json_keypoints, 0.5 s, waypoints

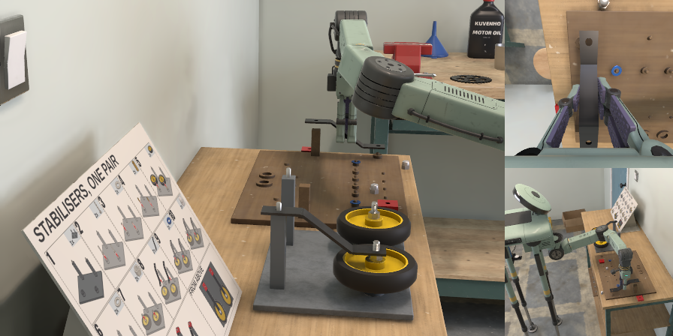R 598 -399 73, 0 0 -100, 11 99 0, 27. Base. Camera 785 1391 551, 2 -95 -30, -100 -2 0
{"arm": {"points": [598.2, -398.8, 193.3, 595.4, -422.2, 73.3, 600.4, -375.5, 73.2]}, "base": [0.0, 0.0, 0.000]}

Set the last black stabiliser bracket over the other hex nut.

{"arm": {"points": [627.1, -219.0, 243.4, 625.5, -229.6, 123.4, 627.7, -208.2, 123.4]}, "base": [-0.1, 0.0, 0.000]}
